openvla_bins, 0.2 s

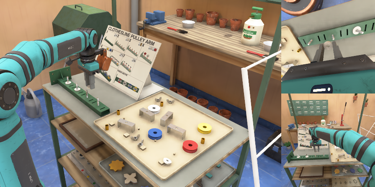R -235 -40 1218, -1 87 49, -66 -37 65, 28. Camera 667, 2 -87 -49

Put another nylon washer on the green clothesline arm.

119 132 135 128 128 128 43
